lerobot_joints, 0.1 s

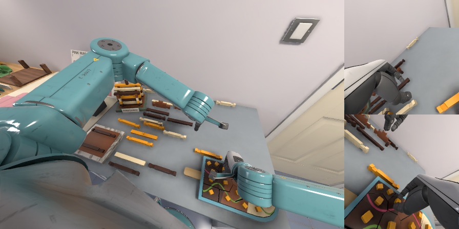R joints 82 27 -108 125 27 -83 101, 404 -57 45, 0 0 -100, 99 14 0, 5, tips 15 33 125, 16 61 126, 7 44 69. L joints 105 31 -109 121 52 -86 112, 478 120 144, 0 0 -100, -96 -28 0, 18, tips 15 -23 124, 16 -70 125, 7 -44 75. Torso joints 296. Base. Head 32 46. Camera 141 43 552, 59 37 -72, 53 -85 0
{"right_j1.pos": 82.5, "right_j2.pos": 27.2, "right_j3.pos": -108.5, "right_j4.pos": 124.9, "right_j5.pos": 26.7, "right_j6.pos": -83.3, "right_j7.pos": 101.0, "right_grip.pos": 5, "right_thumb_x.pos": 15.0, "right_thumb_y.pos": 32.6, "right_thumb_z.pos": 125.0, "right_index_x.pos": 15.9, "right_index_y.pos": 60.8, "right_index_z.pos": 125.7, "right_middle_x.pos": 6.7, "right_middle_y.pos": 43.9, "right_middle_z.pos": 68.6, "left_j1.pos": 105.2, "left_j2.pos": 30.8, "left_j3.pos": -109.4, "left_j4.pos": 120.7, "left_j5.pos": 51.8, "left_j6.pos": -85.5, "left_j7.pos": 112.0, "left_grip.pos": 19, "left_thumb_x.pos": 15.5, "left_thumb_y.pos": -23.5, "left_thumb_z.pos": 124.0, "left_index_x.pos": 15.6, "left_index_y.pos": -69.9, "left_index_z.pos": 125.1, "left_middle_x.pos": 6.7, "left_middle_y.pos": -43.8, "left_middle_z.pos": 74.6, "t1.pos": 295.6, "forward.pos": 0.0, "left.pos": 0.0, "turn_left.pos": 0.0, "pan.pos": 32.0, "tilt.pos": 46.2}

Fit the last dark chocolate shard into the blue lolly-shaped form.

{"right_j1.pos": 83.8, "right_j2.pos": 27.8, "right_j3.pos": -107.1, "right_j4.pos": 126.4, "right_j5.pos": 28.8, "right_j6.pos": -84.3, "right_j7.pos": 100.4, "right_grip.pos": 9, "right_thumb_x.pos": 15.0, "right_thumb_y.pos": 29.6, "right_thumb_z.pos": 125.0, "right_index_x.pos": 15.8, "right_index_y.pos": 63.2, "right_index_z.pos": 125.8, "right_middle_x.pos": 6.7, "right_middle_y.pos": 43.8, "right_middle_z.pos": 68.9, "left_j1.pos": 105.2, "left_j2.pos": 30.8, "left_j3.pos": -109.4, "left_j4.pos": 120.7, "left_j5.pos": 51.8, "left_j6.pos": -85.5, "left_j7.pos": 112.0, "left_grip.pos": 20, "left_thumb_x.pos": 15.7, "left_thumb_y.pos": -23.6, "left_thumb_z.pos": 124.0, "left_index_x.pos": 15.5, "left_index_y.pos": -69.0, "left_index_z.pos": 125.0, "left_middle_x.pos": 6.6, "left_middle_y.pos": -43.8, "left_middle_z.pos": 74.8, "t1.pos": 295.6, "forward.pos": 0.0, "left.pos": -0.1, "turn_left.pos": 0.0, "pan.pos": 31.9, "tilt.pos": 46.2}
